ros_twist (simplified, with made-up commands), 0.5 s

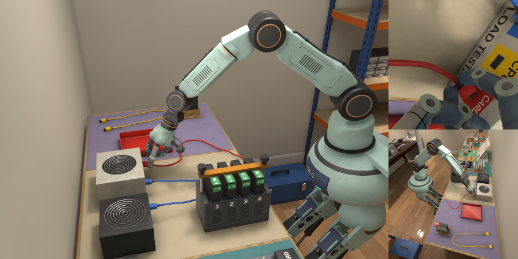R 630 -122 55, 44 2 -90, 90 4 44, 19, tips 0 29 102, 20 5 146, -3 -1 141. Base. Camera 689 897 757, -18 -85 -49, -98 22 -2

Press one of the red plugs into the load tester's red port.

twist: {linear: {x: 0.000, y: 0.000, z: 0.000}, angular: {x: 0.00, y: 0.00, z: 0.00}}
gripper: {position: 0.016}
thumb: {thumb_x: 0.000, thumb_y: 0.000, thumb_z: 0.000}
index: {index_x: -0.049, index_y: -0.027, index_z: -0.016}
middle: {middle_x: 0.007, middle_y: 0.018, middle_z: 0.011}
cmd_vel: {linear: {x: 0.000, y: 0.000}, angular: {z: 0.000}}
